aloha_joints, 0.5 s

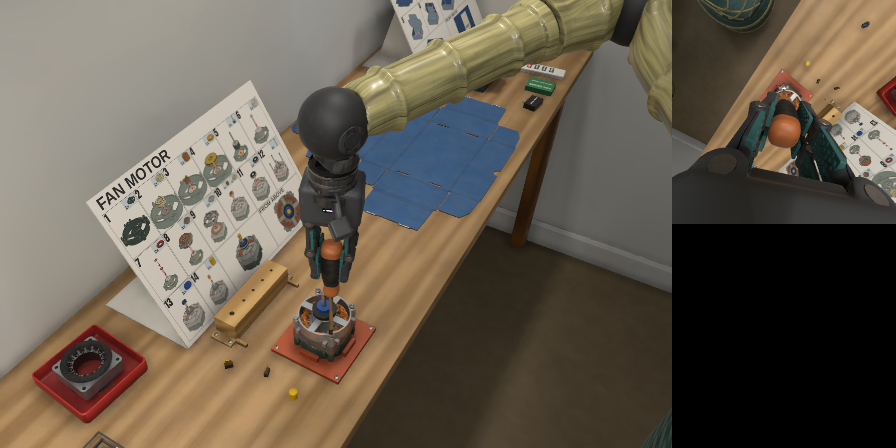R joints 109 60 72 124 -84 -83 131, 606 -249 247, 1 0 -100, 93 36 1, 27. Torso joints 697. Camera 277 323 921, 36 -64 -68, -87 -50 0
[1.897, 1.046, 1.259, 2.162, -1.457, -1.453, 2.292, 0.24, 0.697]

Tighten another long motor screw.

[1.892, 1.051, 1.283, 2.160, -1.443, -1.467, 1.927, 0.00, 0.698]
